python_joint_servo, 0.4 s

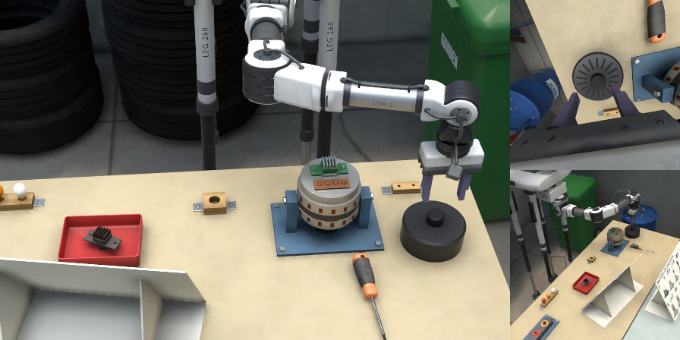R joints 12 99 -89 86 99 -91 -106, 728 295 129, 0 1 -100, 0 -100 -1, 60. Torso joints 656. Base. Camera 1876 -158 1261, -74 5 -67, 8 100 0
arm.servo_j([0.217, 1.736, -1.552, 1.501, 1.735, -1.595, -1.854])
arm.gripper.move(0.060)
torso.move(0.656)
base.move(0.000, 0.000, 0.000)

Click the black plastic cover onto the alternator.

arm.servo_j([0.234, 1.711, -1.595, 1.527, 1.713, -1.548, -1.852])
torso.move(0.655)
